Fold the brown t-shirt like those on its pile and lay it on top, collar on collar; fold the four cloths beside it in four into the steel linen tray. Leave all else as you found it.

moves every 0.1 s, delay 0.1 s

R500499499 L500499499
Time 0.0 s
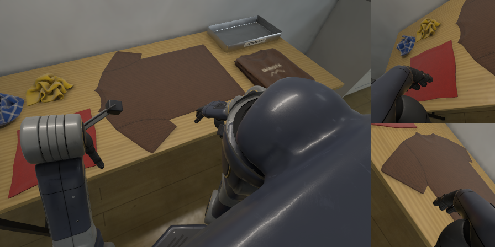C554 R516629338500600500428500570096t515488623i521606624m504606625r487607622l472604602e520632273 L431607307500600500572500430096t515512623i521394624m504394625r487393622l472396602e445619244 E454554

E510501
E534505
L500500498 E567509
E598514
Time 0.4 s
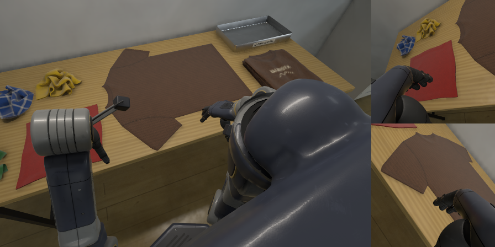C555 R529629335500600500437500578096t515488623i521606624m504606625r487607622l472604602e525632270 L440607314500600500563500422096t515512623i521394624m504394625r487393622l472396602e446619251 E461555

E619517
E624517
E612515
E585512
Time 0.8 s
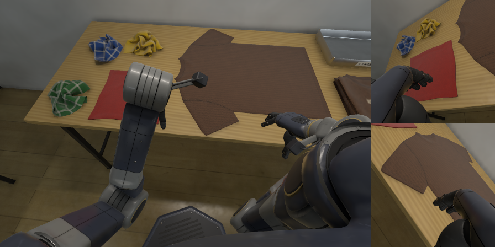C559 R575627306500600500483500599096t515488623i521606624m504606625r487607622l472604602e540631252 L487606331500600500517500401096t515512623i521394624m504394625r487393622l472396602e462617273 E490559

E550507
hold
hold
hold
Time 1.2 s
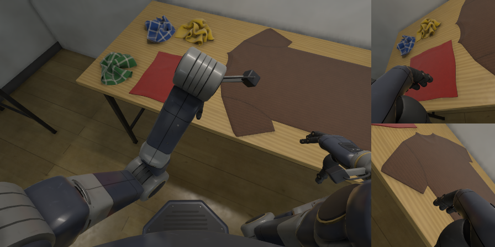C560 R586627292500600500500500600096t515488623i521606624m504606625r487607622l472604602e543630244 L504605332500600500500500400096t515512623i521394624m504394625r487393622l472396602e469617278 E500560

hold
hold
hold
B501499499
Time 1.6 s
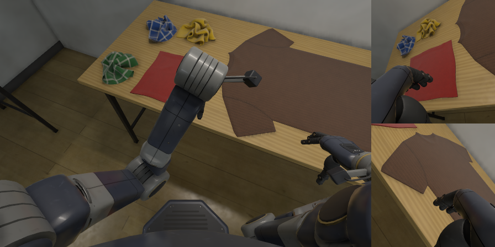C560 R587627292500600500500500600096t515488623i521606624m504606625r487607622l472604602e543630244 L504605332500600500499500400096t515512623i521394624m504394625r487393622l472396602e469617278 E500560

B504494496
B508486490
R501501500 B514476483
B519468476
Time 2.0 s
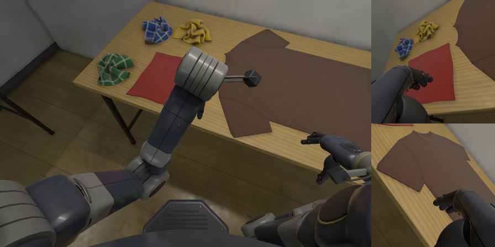C560 R587626292500600500500500600096t515488623i521606624m504606625r487607622l472604602e545630244 L505605332500600500499500400096t515512623i521394624m504394625r487393622l472396602e471617279 E500560

B523460471
B527454466
B530448463
B531444460
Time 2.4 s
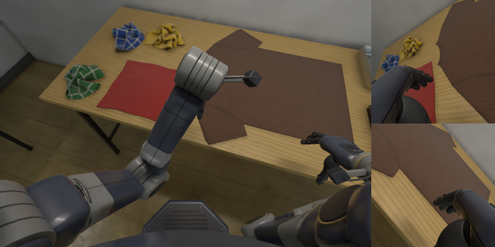C560 R587627292500600500500500600096t515488623i521606624m504606625r487607622l472604602e543630244 L505605332500600500499500400096t515512623i521394624m504394625r487393622l472396602e470617278 E500560

B532442458
B533442457
B533442458
B531444459
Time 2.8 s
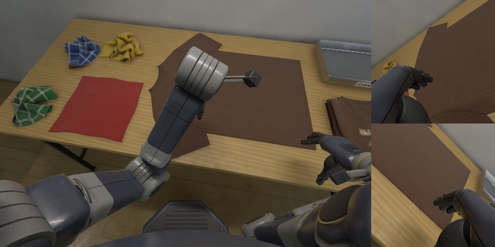C560 R586627291500600500500500600096t515488623i521606624m504606625r487607622l472604602e543630243 L504605331500600500499500400096t515512623i521394624m504394625r487393622l472396602e469617278 E500560

B529448462
B527453466
B524459470
B520466475
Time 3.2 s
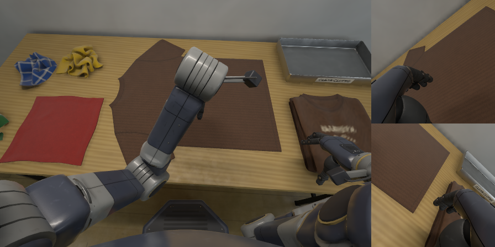C560 R586627291500600500500500600096t515488623i521606624m504606625r487607622l472604602e542630243 L504605331499600500499500400096t515512623i521394624m504394625r487393622l472396602e468617278 E500560

B515475481
B510484488
B505492494
hold
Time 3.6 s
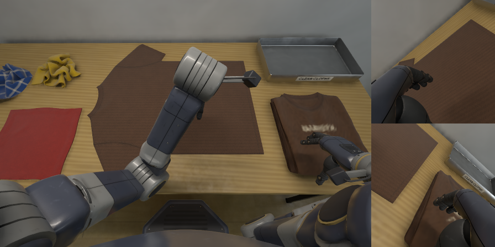C560 R586627291500600500500500600096t515488623i521606624m504606625r487607622l472604602e541630243 L504605331500600500499500400096t515512623i521394624m504394625r487393622l472396602e468617278 E500560

hold
hold
hold
hold
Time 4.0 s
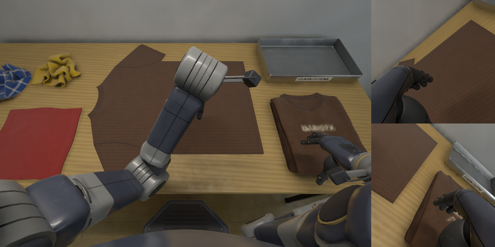C560 R587627292500600500500500600096t515488623i521606624m504606625r487607622l472604602e543630244 L505605332500600500499500400096t515512623i521394624m504394625r487393622l472396602e469617278 E500560

hold
hold
hold
R498499500t500506501i500494501m500493500r500493500l500495503 L493501498t500494501i500506501m500507500r500507500l500505503
